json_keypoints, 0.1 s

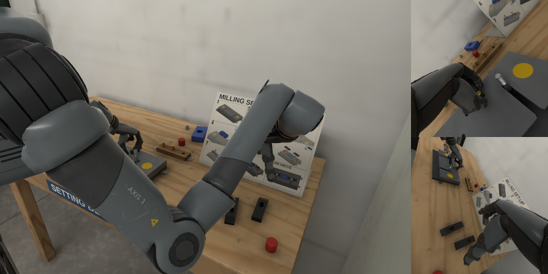R 541 -217 221, 1 0 -100, 34 94 0, 96, tips 17 -13 122, 29 106 123, 6 107 125, -18 107 121. L 394 308 58, 1 1 -100, -99 -11 -1, 28, tips 16 -25 123, 26 -70 125, 6 -69 124, -13 -40 65. Base. Camera 46 -587 637, 55 68 -49, 78 -63 2
{"right": {"points": [540.0, -216.9, 341.3, 520.9, -271.7, 221.3, 560.3, -162.6, 221.3], "thumb": [16.8, -12.7, 121.9], "index": [29.1, 106.0, 123.5], "middle": [5.6, 107.0, 124.6], "ring": [-18.0, 106.8, 121.1]}, "left": {"points": [393.5, 307.0, 178.4, 370.2, 305.5, 58.2, 418.0, 310.8, 58.6], "thumb": [16.4, -24.5, 123.2], "index": [25.6, -69.5, 124.5], "middle": [5.6, -68.5, 124.3], "ring": [-13.1, -39.8, 65.4]}, "base": [0.0, 0.0, 0.000]}

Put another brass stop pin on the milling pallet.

{"left": {"points": [393.6, 307.1, 189.3, 370.6, 305.6, 69.1, 417.9, 310.8, 69.4], "index": [25.6, -68.6, 124.4], "middle": [5.6, -68.2, 124.1], "ring": [-13.3, -40.0, 65.9]}}
